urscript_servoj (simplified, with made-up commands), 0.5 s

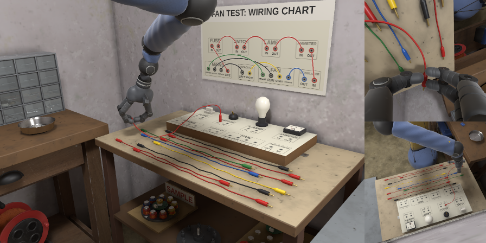R joints 75 24 -99 83 -54 3 -3, 796 51 71, -5 41 -91, -85 46 25, 2, tips 0 -14 158, 15 9 160, -15 12 161. Torso joints 914. Base. Camera -96 -907 496, 75 58 -32, 60 -80 -4
servoj([1.3012, 0.4156, -1.7267, 1.4399, -0.9493, 0.0567, -0.0447])
rq_move(251)
set_thumb([0.000, -0.014, 0.158])
set_index([0.015, 0.009, 0.160])
set_middle([-0.015, 0.012, 0.161])
set_torso([0.914])
set_base([0.000, 0.000, 0.0000])

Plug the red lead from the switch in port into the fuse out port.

servoj([1.1027, 0.5923, -1.4998, 1.5250, -0.7165, -0.0143, 0.3953])
rq_move(255)
set_thumb([0.000, -0.004, 0.153])
set_index([0.015, 0.002, 0.156])
set_middle([-0.015, 0.002, 0.156])
set_base([0.000, 0.000, -0.0004])
